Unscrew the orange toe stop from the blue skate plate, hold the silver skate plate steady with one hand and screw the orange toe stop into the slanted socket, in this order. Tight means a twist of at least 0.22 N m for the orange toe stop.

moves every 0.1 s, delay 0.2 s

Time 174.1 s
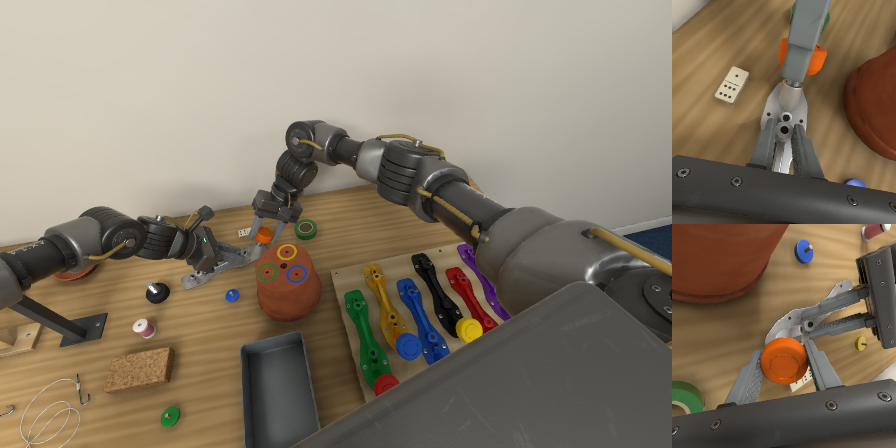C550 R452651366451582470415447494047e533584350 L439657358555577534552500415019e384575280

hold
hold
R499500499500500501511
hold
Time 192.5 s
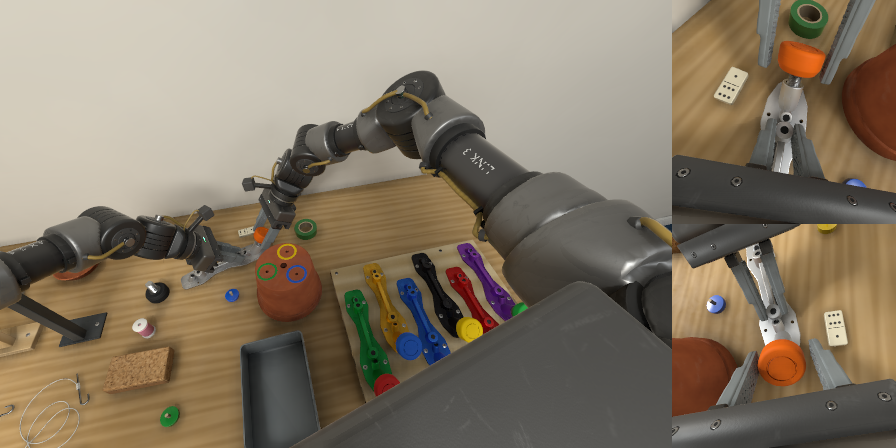C550 R452651366451582470440493580058e533559355 L439657358555577533552500415019e384575280

R500499499514478508500
hold
hold
R501500500499500500485
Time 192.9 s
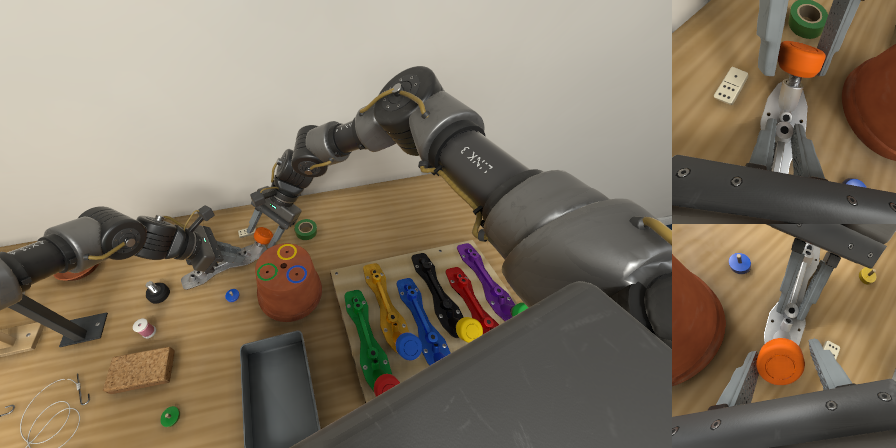C550 R451651366451582470418469549058e532557355 L439657358555577533552500415019e384575280

hold
hold
hold
R499499500494510496500
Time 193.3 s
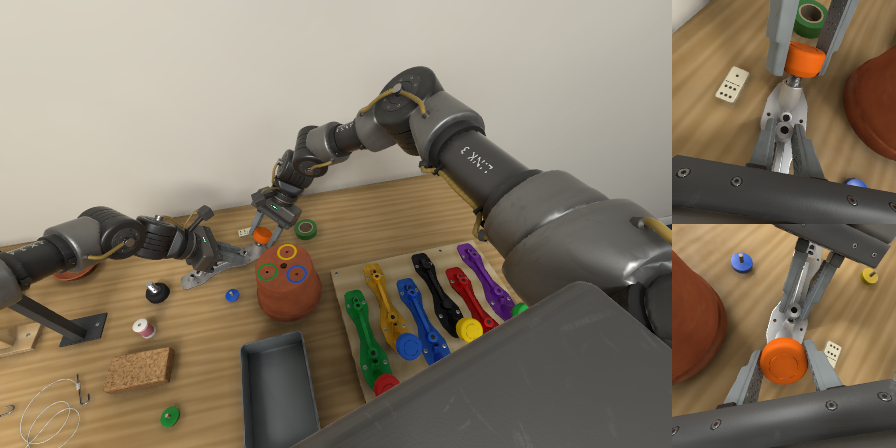C550 R452651366451582470418469549047e532558355 L439657358555577534552500415019e384575280

R499499500483529490500
R499500500474544484500
R499500500470551481500
R499500500470551481500
